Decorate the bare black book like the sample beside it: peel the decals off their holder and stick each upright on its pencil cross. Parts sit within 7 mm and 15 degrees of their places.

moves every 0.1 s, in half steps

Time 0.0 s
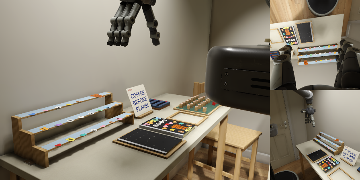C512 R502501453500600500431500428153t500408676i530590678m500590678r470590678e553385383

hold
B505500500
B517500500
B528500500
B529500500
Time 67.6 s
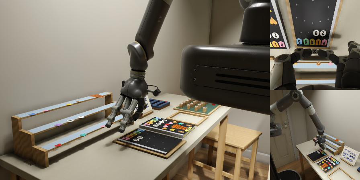C512 R501582485490600502444496417017t500478658i530611668m500518660r470612667e540430443

R561550496497500499500t500502499i500501499r500501499
R547548497497500499500e514530518
R529540496497500499500
R510530498
R502518499
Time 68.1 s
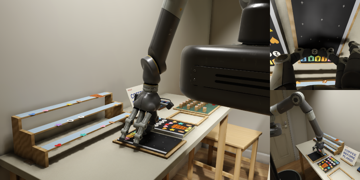C512 R511594484491600499444494417017t500478658i530612667m500518660r470613666e544438447

hold
hold
Rt500501500i500501500
Ri500501500m500499500
Rt500499500i500499500m500501500
Rt500498500m500503500
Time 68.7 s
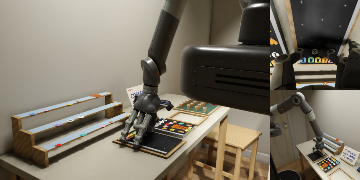C512 R512595484491600500444495417017t500478657i530612667m500519660r470613666e544438448

Rt500496500i500499500
Rt500497500m500503500
hold
Rt500498500
hold
R500494500
R497486499499500498500
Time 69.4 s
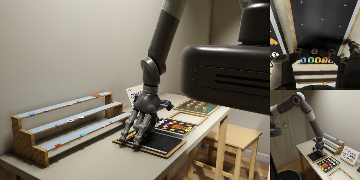C512 R512595484491600500444495417024t500475657i530612667m500522660r470613666e544438447

R489488489495500498500t500501501i500505497r500505497
R482498479489500496500i500509494r500508494
R487508484492500497500i500509493r500509493
R496514495i500507494r500506494
R500512500i500505496r500505496
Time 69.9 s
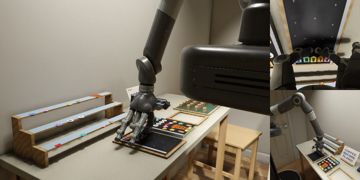C512 R509595481493600495444492417023t500476658i530621660m500522660r470622660e541439447

R500510500
Rt500499501
Rt500498502
hold
Rt500497503
R498504496
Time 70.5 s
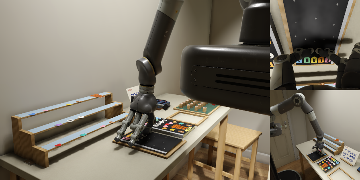C512 R509595481493600495444492418022t500477656i530624658m500522660r470624657e541439447

R493488494t500496503
R484470494
R457454490501500502500t500499501
R430446484503500503500t500501499i500500499
R415450480505500502500
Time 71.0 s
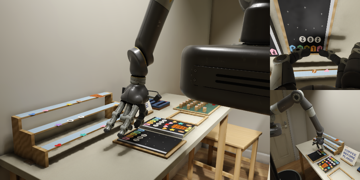C512 R497585479492600497444493417025t500474659i530623659m500522660r470624657e537432443

R411454479504500500500i500501499
R411458479504500500500i500505496
R409460480505500502500i500505496
R408464478505500502500i500503497
R408466478505500502500
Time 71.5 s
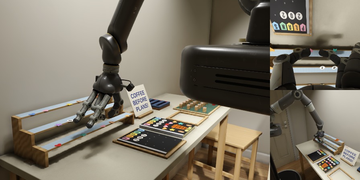C512 R472574473491600502444496417024t500475658i530624658m500522660r470624657e522425433

R406470479505500502500
R404474480505500502500i500503497
R406484479503500503500
R413496479503500503500
R433516485505500502500
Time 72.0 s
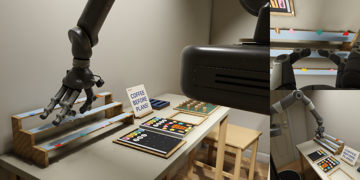C512 R446569468489599506444499417024t500475658i530622659m500522660r470624657e508427425

R457530490
R480532493
R496526500
R501514502503500501500
hold
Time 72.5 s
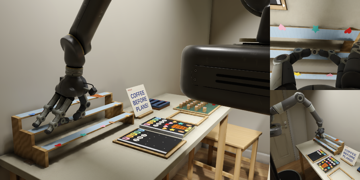C512 R442575467489599508444500417023t500475657i530622659m500522659r470624657e503433424

R500504500m500501501
hold
Rt500504501i500502498m500497501
Rm500496501
Rt500505501
